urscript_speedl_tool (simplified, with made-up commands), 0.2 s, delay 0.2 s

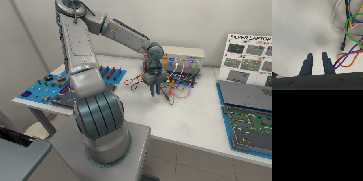R 90 477 544, 6 99 -13, 90 0 45, 22. Base. Camera 550, -2 64 77, 100 3 0

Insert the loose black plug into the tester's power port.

speedl(in_tool([0.003, 0.147, 0.003, 0.00, 0.00, 0.00]), a=5)
rq_move(204)
set_base([0.000, 0.000, 0.00])
